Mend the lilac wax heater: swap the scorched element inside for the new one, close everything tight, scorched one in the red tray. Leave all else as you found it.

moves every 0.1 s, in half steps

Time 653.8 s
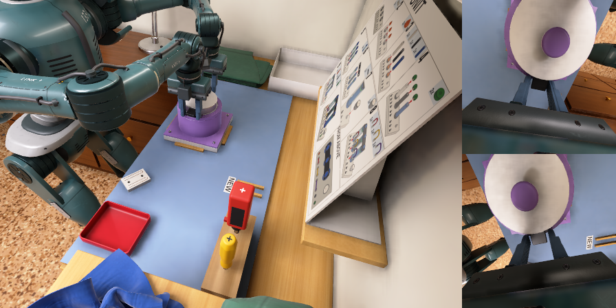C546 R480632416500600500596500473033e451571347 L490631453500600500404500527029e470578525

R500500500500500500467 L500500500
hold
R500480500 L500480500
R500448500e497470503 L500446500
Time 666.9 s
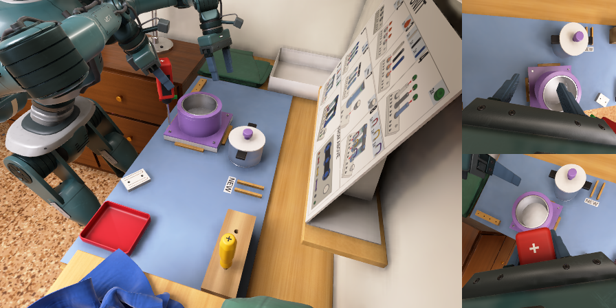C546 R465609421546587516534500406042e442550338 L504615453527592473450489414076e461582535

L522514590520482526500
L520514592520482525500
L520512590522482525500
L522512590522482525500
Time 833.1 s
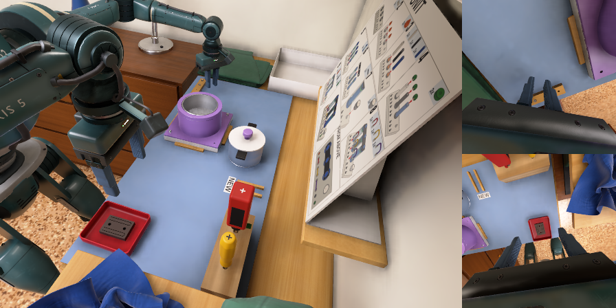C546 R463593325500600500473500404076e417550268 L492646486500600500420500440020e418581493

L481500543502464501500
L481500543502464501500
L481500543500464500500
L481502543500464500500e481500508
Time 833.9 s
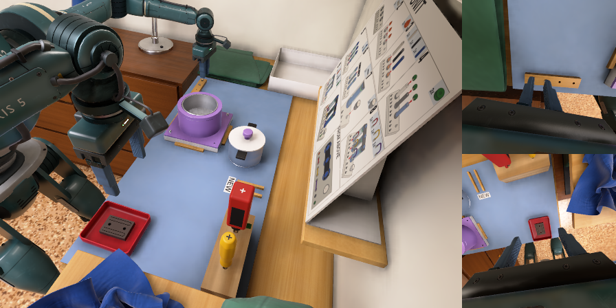C546 R463592325500600500473500404076e417550268 L484647504500600500463500407020e411580495

L488512529502476499500
L492518517500488500500
L499516504
L502508499
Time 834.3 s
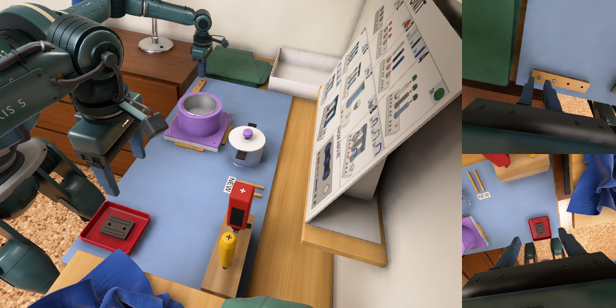C546 R463593325500600500473500404076e417550268 L482650508500600500474500403020e410580495

L500502500
hold
hold
L498516501
L498528501
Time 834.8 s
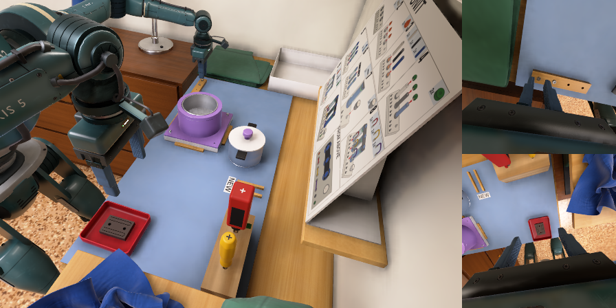C546 R463593325500600500473500404076e417550268 L482650508500600500474500403020e411580495

L498530501
L500522500
L500512500
hold
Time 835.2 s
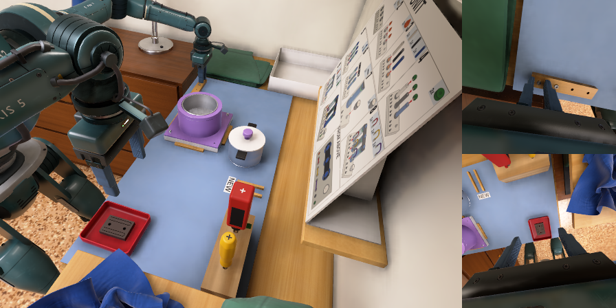C546 R463592325500600500473500404076e417550268 L482656508500600500474500403020e411580494

L500504500500500500480
hold
hold
hold
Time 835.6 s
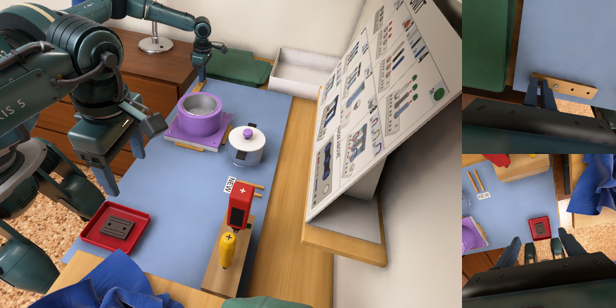C546 R463593325500600500473500404076e417550268 L482656509500600500474500403008e411580495

hold
hold
L500492500
L499470498
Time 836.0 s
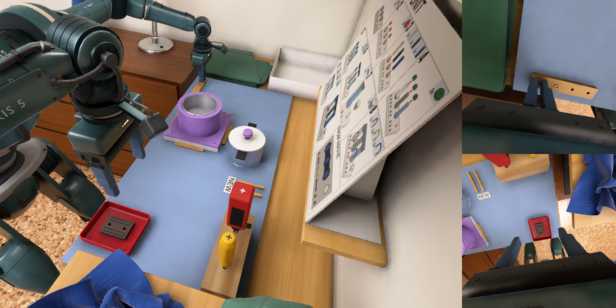C546 R463593325500600500473500404076e417550268 L482655509500600500474500403008e411580495

L497458476
L490466438
L485478413
L481484408
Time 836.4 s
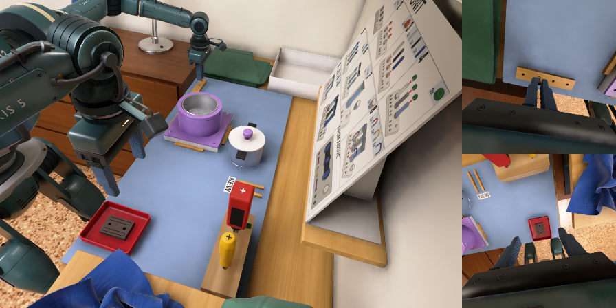C546 R463593325500600500473500404076e417550268 L480648497500600501474501403008e407578495

L483486405
L482488403e490502503
L482488403e500506500
L483488405e506506500
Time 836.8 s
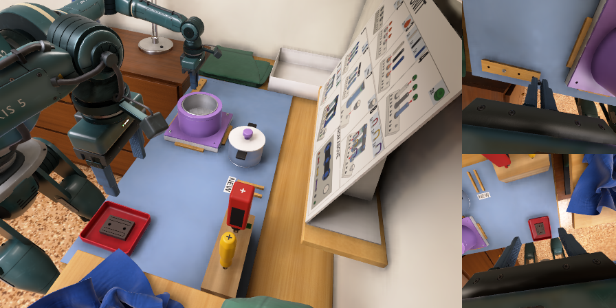C546 R463593325500600500473500404076e417550268 L476645476500600501474501403008e405578496

L483490405
L484494411
L487502435
L495512468
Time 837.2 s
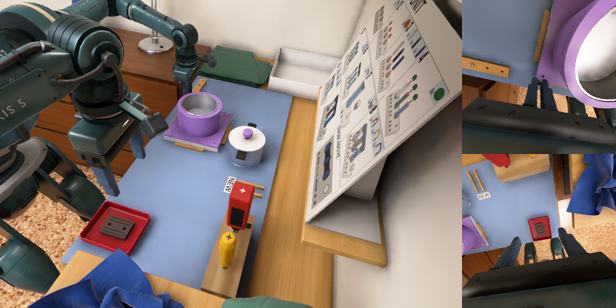C546 R463593325500600500473500404076e418550268 L472644458500600501474501403008e408579495

L500516492
hold
hold
hold
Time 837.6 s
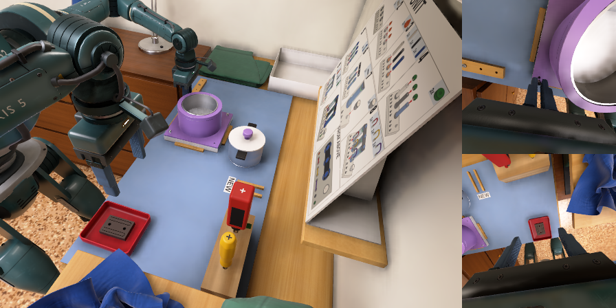C546 R463593325500600500473500404076e417550268 L472646457500600500474500403008e409579495

L500510500
L499520498
L499522498
L500518500
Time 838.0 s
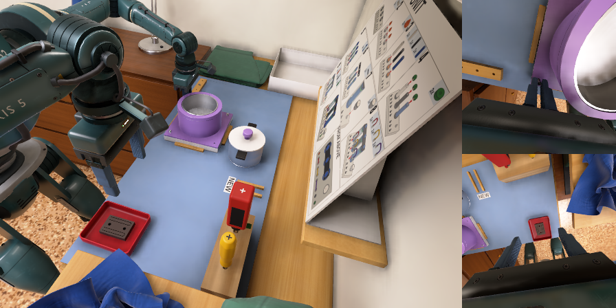C546 R463593325500600500473500404076e417550268 L472649457500600500474500403008e410579495

L500512500
L500504500
hold
hold
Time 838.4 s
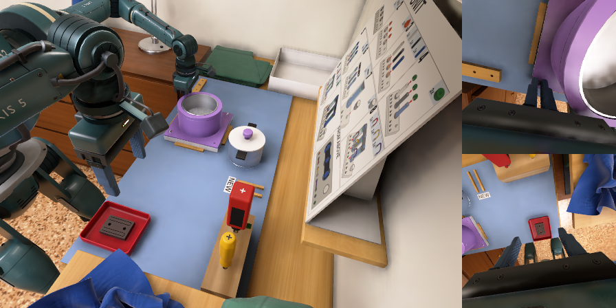C546 R463593325500600500473500404076e417550268 L472651457500600500474500403008e410580495

L499502498
L499506498500506500500
L499508498500532500500
L499508498498560501500
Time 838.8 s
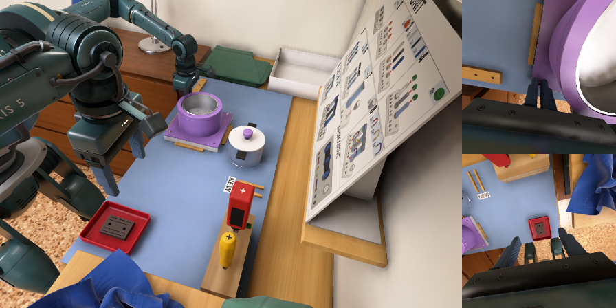C546 R463592325500600500473500404076e417550268 L472651457500600501465501406008e410579495

L499508496498572501500
L499508496500570500500
L499504496500544500500
L499498498499518502500
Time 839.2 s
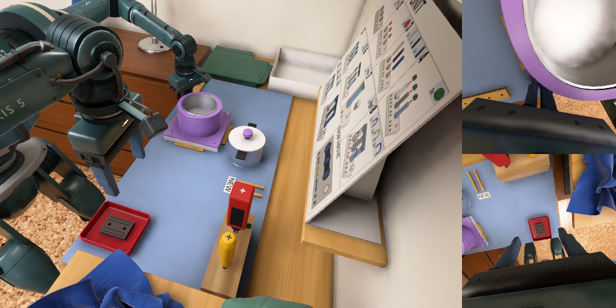C546 R463593325500600500473500404076e417550268 L472651457501600501428501431007e410579495

hold
L499498498500500500500
hold
hold
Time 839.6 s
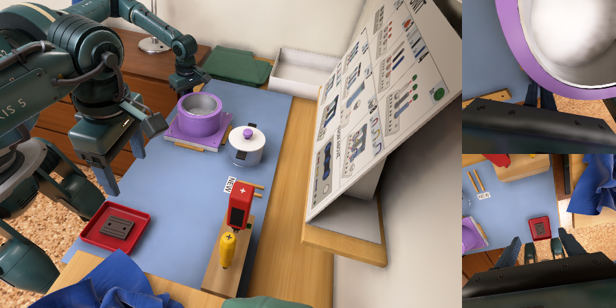C546 R463593325500600500473500404076e417550268 L472651457500600500427500432008e410579495

L499504498
L499510498
hold
L498510499
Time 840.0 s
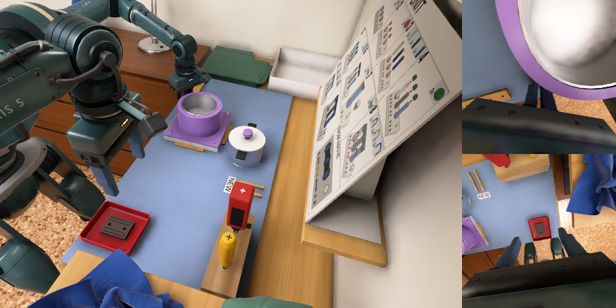C546 R463592325500600500473500404076e417550268 L472651457500600501427501432007e410579495

hold
hold
L498506499
L498502499
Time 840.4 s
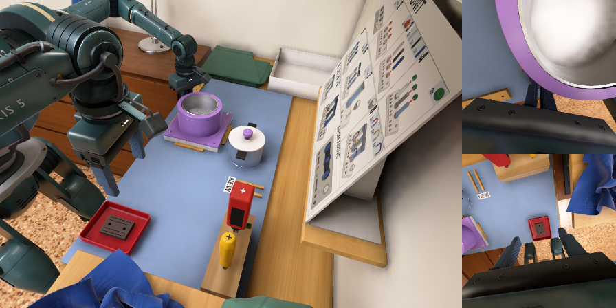C546 R463593325500600500473500404076e417550268 L472651457501600501427501432007e410579495

L499498498
L498494499
hold
hold
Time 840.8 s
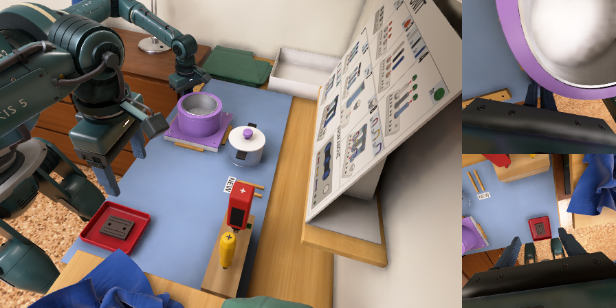C546 R464593325500600500473500404076e417550268 L472651457500600500427500432008e410579495

hold
L498496499500500500513
hold
hold
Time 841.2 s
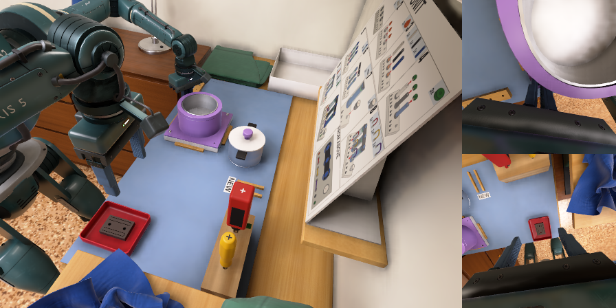C546 R463592325500600500473500404076e417550268 L472650457501600500427501432008e410579495

hold
hold
hold
L502490506500498500500
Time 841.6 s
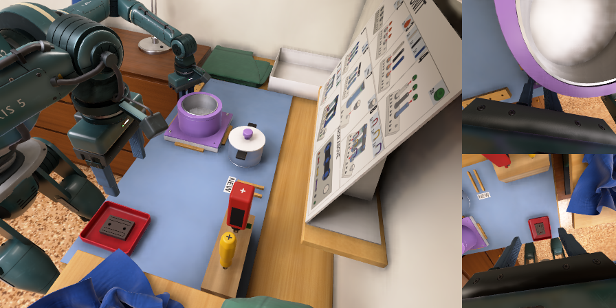C546 R463593325500600500473500404076e417550268 L472650457500600500427501432021e410579495

L505472515500494500500
L507468538500486500500
L512484569500474500500
L516500591500468500500e480498504
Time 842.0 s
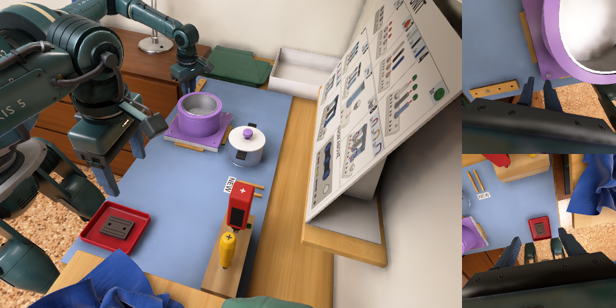C546 R463593325500600500473500404076e417550268 L473645462501600500432501426021e406578496

L517506599500464500500e485506505
L516504597500464500500e492502500
L516502595500464500500e500498500
L515506594502466499500
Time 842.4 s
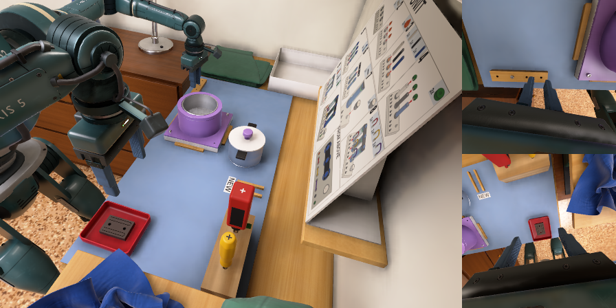C546 R463593325500600500473500404076e417550268 L477646486500600500457500410021e404578496

L515508587502468499500
L510514564502476499500
L507518529
L502516508500498500500
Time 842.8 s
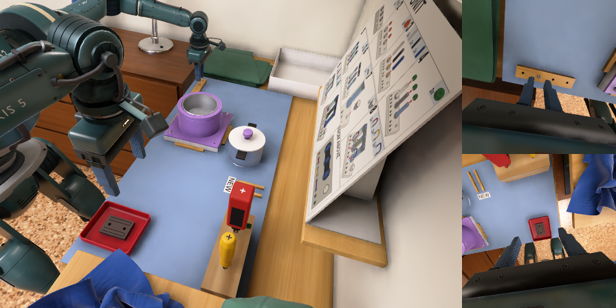C546 R463593325500600500473500404076e417550268 L480648500500600500473500404021e407579496

hold
hold
hold
L499516498
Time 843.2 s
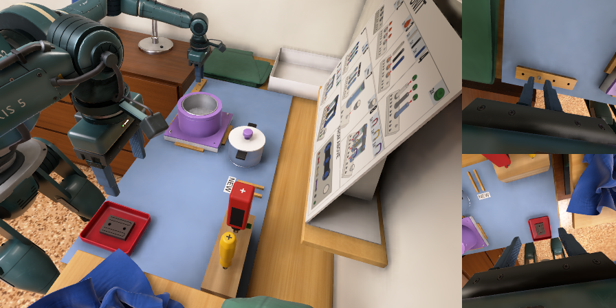C546 R463593325500600500473500404076e417550268 L480650500500600500473500404021e407579495

L499532498
L500532500
L500524500
hold
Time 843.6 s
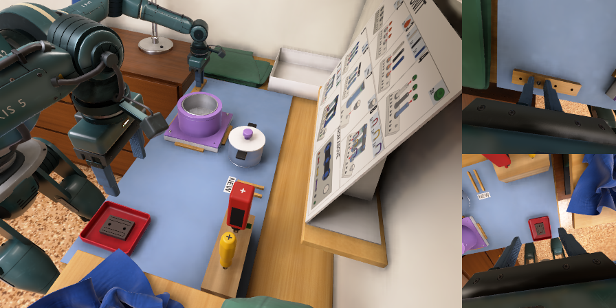C546 R463593325500600500473500404076e417550268 L480656500500600500473500404021e408579495

hold
L500506500
L500506500501500502480
hold
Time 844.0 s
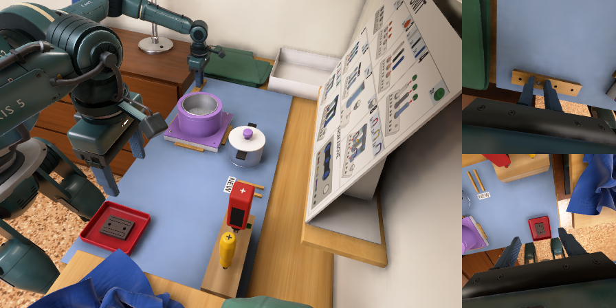C546 R463592325500600500473500404076e417550268 L480656499500600499473500404018e409579495

hold
hold
hold
hold
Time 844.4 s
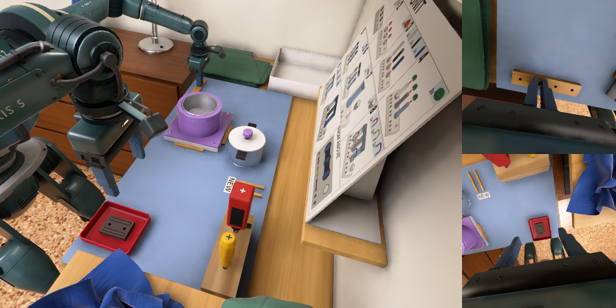C546 R463593325500600500473500404076e417550268 L480656500500600500474500404008e409579495

L498492501
L500470500
L500444500500492500500
L499428498500478500500
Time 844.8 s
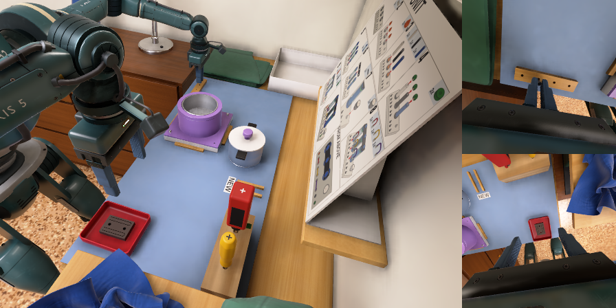C546 R463593325500600500473500404076e417550268 L480651500500600500474500403008e407579495

L501424498500468500500
L500424500500462500500
L501430496500462500500
L502436487500464500500
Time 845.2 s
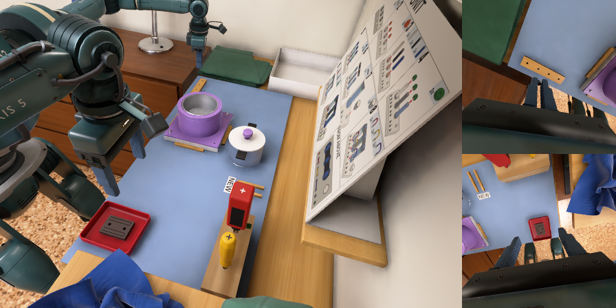C546 R463593325500600500473500404076e417550268 L480635500500600500498500400008e405578496

L509448466500468500500
L515460437500474500500
L519474415500480500500
L521490402500484500500
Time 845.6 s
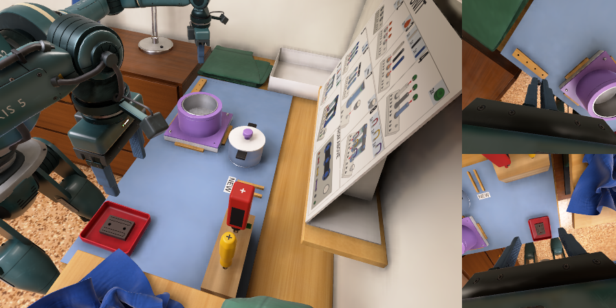C546 R463593325500600500473500404076e417550268 L482624487500600500522500402008e409578495

L522500398500484500500
L524502397500484500500
L523502395498486501500
L522500396498486501500
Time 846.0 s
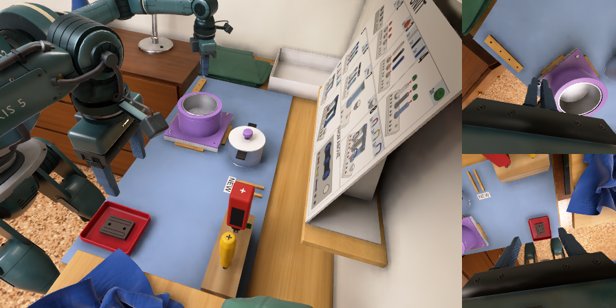C546 R463593325500600500473500404076e417550268 L487624468500600501532501405008e419581492

L522500398500486500500
Re500500500 L522500398499486498500e562506469
L522502396499484498500
L522500396500484500500
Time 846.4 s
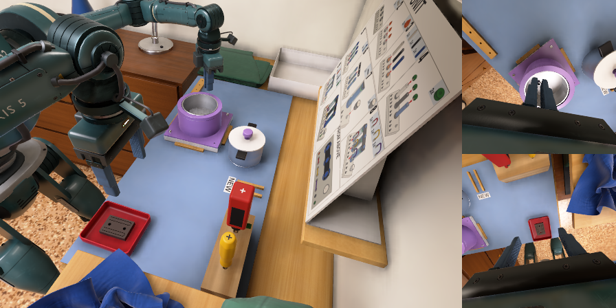C546 R463593325500600500473500404076e417550268 L492624442500600501543500410008e433583486

L522502398498486501500
L522502398498486501500
L519508403500482500500
L517520416499478498500
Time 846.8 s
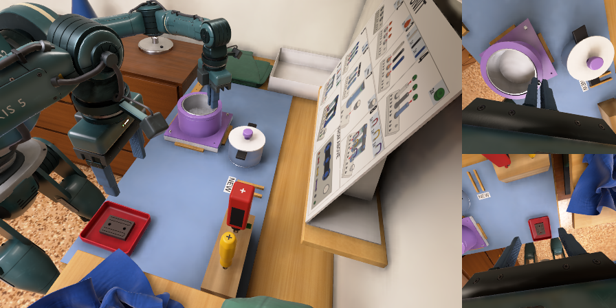C546 R463593325500600500473500404076e417550268 L497624420499600500554501416008e447585474

L513532438499474498500
L506540465500468500500e519508478
L504546486500464500500
L501550496499464498500
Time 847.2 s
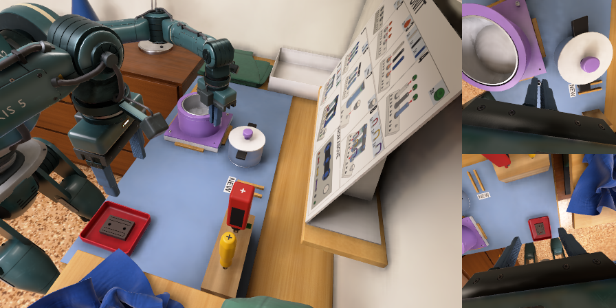C546 R463593325500600500473500404076e417550268 L499633411500600500572501430008e452588468

L500552500500466500500
L499550502500470500500
L500544500500478500500
L500532500500490500500
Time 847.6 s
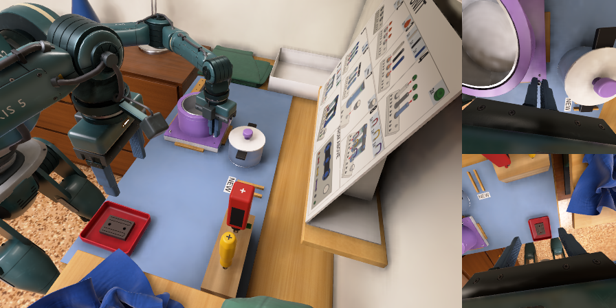C546 R463593325500600500473500404076e417550268 L498642411500600500585500447008e451592469

L500520500
hold
L500502500
hold
hold
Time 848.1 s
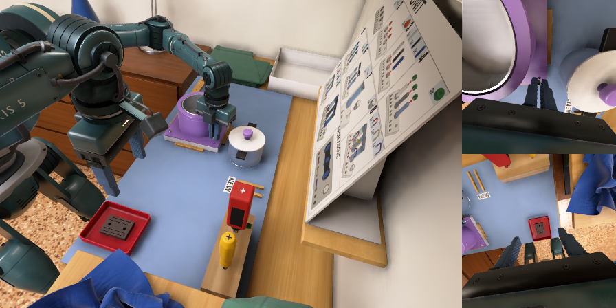C546 R463593325500600500473500404076e417550268 L499646411500600500586501449008e451592469

L501510502
L501520502
L501522502
L502516499
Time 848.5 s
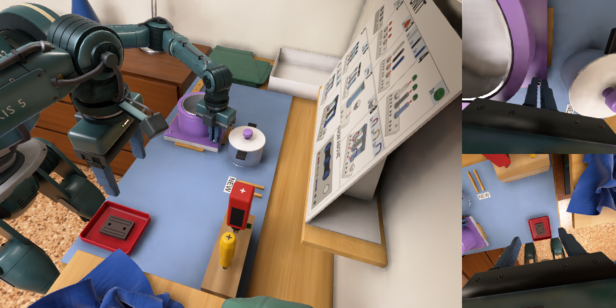C546 R463593325500600500473500404076e417550268 L499649411499600500586501449008e451594469

L500510500
L500504500
hold
hold
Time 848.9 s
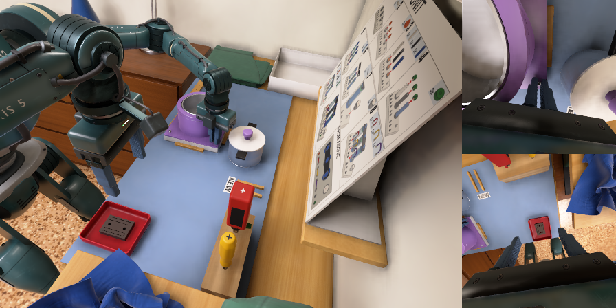C546 R463593325500600500473500404076e417550268 L499651411500600500586500449008e451594468

L500504500
L501508502500504500500
L501508502500530500500
L502508501500558500500
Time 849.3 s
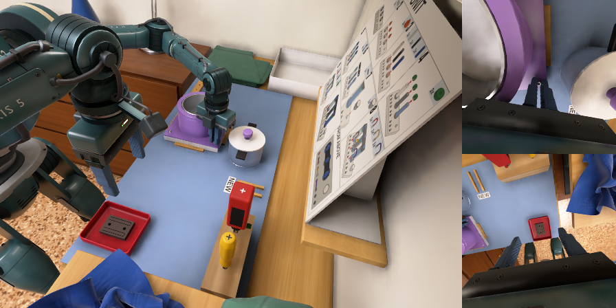C546 R463592325500600500473500404076e417550268 L499651411500600500584500445008e451594469

L502508501500572500500e502492499
L502508499500570500500
L502502499500544500500
L502496499500516500500
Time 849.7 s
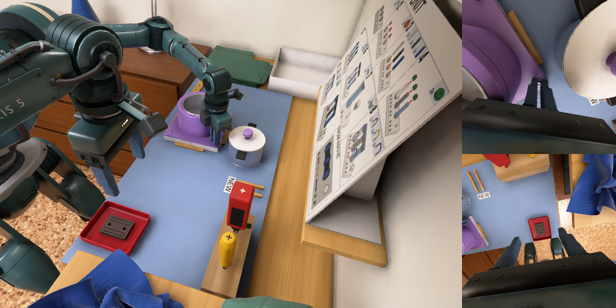C546 R463593325500600500473500404076e417550268 L499651411500600500547500412008e451593468

L502496499500504500500
hold
hold
hold
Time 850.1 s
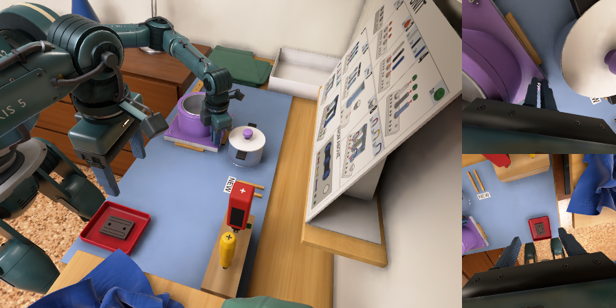C546 R463593325500600500473500404076e417550268 L499651411500600500546500411008e451593468

L500496500500500500512
hold
hold
hold
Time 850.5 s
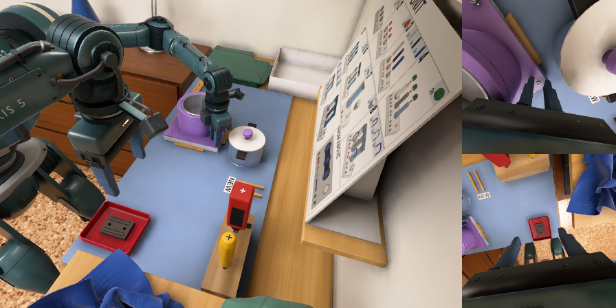C546 R463592325500600500473500404076e417550268 L499650411500600500546500411020e451593468

L500496500
L499466498500502500500
L498432494500506500500
L497416488500510500500
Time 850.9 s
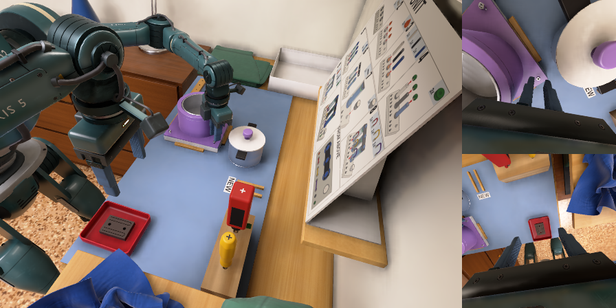C546 R463593325500600500473500404076e417550268 L499643411500600500544500410020e452590468

L493416483500514500500
L493418483500516500500
L495422485500516500500
L497450488
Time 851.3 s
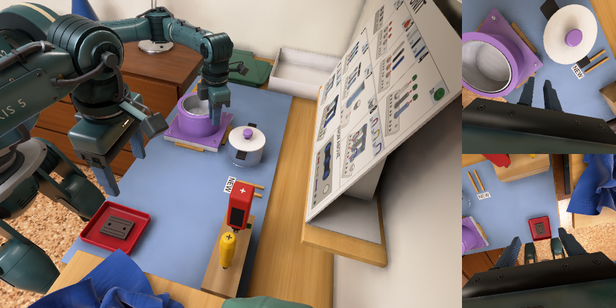C546 R463593325500600500473500404076e417550268 L498625407501600500533500406020e454585466

hold
hold
hold
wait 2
B500501500
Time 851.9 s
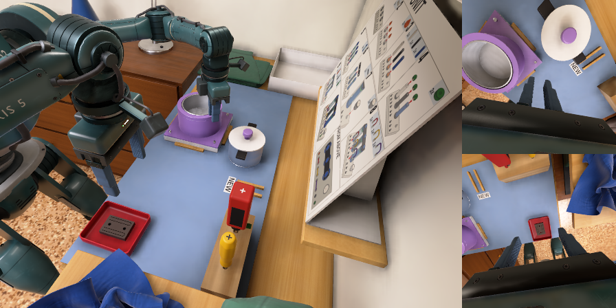C546 R463593325500600500473500404076e417550268 L497623407500600500532500405020e454585466

B500505500
B500510500
B500515500
B500519501
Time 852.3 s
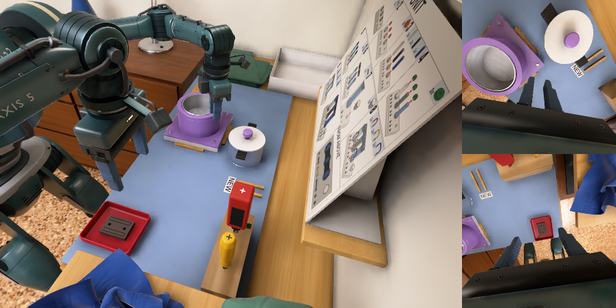C546 R464593329500600500473500404076e419550271 L498623410500600500533500405020e455585469

B500523501
B500527500
B499530500
B499532501
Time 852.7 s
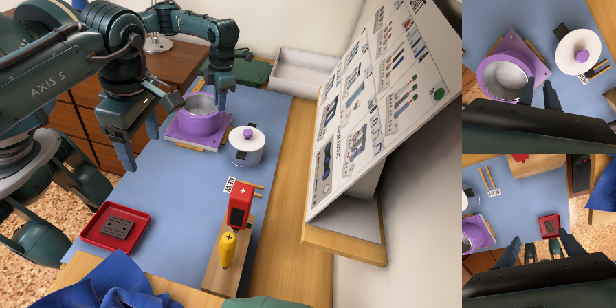C546 R467593338500600500473500404076e422550282 L501623420500600500533500405020e458585480

B500535501
B500536500
B500537500
B500537501
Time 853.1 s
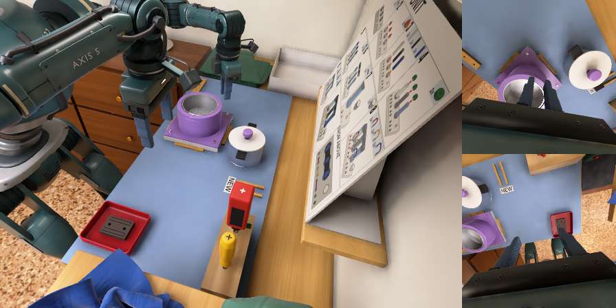C546 R472593355500600500473500404076e426550297 L506623437500600500533500406020e463585496

B499536501
B499535501
B500533500
B500531500
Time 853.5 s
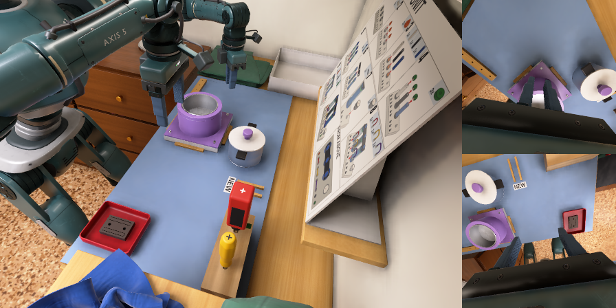C546 R476592370500600500473500404076e431550312 L510623452500600500533500406020e466585511

B500527500
B500524501
B500519501
B500515500
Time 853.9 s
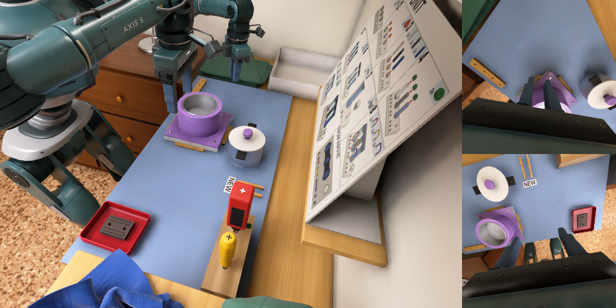C546 R479593381500600500474500404076e434550323 L513623463500600500533500406020e469585521

B500510500
B500506500
hold
hold
